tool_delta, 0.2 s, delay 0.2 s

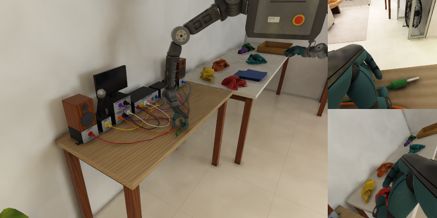R 804 358 1481, -81 44 39, 36 -15 92, 9, tips 18 30 106, 18 64 108, 7 43 75, -10 40 66. L 84 710 1107, -19 88 -43, -92 0 40, 9, tips 17 -30 107, 18 -63 108, 7 -44 74, -10 -41 66. Base. Camera 726, 0 46 89, 100 1 0

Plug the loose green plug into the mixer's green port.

R500500500500500500501t500500500i499500500m500500500r500500500 L502501519499500501492t500495500i501507500m500500500r500500500
